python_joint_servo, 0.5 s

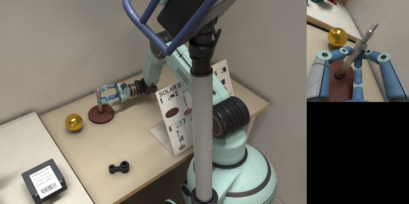R joints 15 58 94 102 86 -73, 568 79 108, 47 88 -4, 88 -47 4, 10, tips 0 -22 146, 6 6 142, -8 5 142. Torso joints 220. Base. Camera -309 697 1020, 49 -56 -67, -75 -66 2
arm.servo_j([0.270, 1.008, 1.640, 1.784, 1.509, -1.281])
arm.gripper.move(0.010)
arm.move_thumb(0.000, -0.022, 0.146)
arm.move_index(0.006, 0.006, 0.142)
arm.move_middle(-0.008, 0.005, 0.142)
torso.move(0.220)
base.move(0.000, 0.000, 0.000)

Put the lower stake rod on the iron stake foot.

arm.servo_j([0.270, 1.016, 1.637, 1.784, 1.510, -1.286])
arm.gripper.move(0.000)
arm.move_thumb(0.000, 0.001, 0.134)
arm.move_index(0.005, -0.009, 0.138)
arm.move_middle(-0.008, -0.006, 0.139)
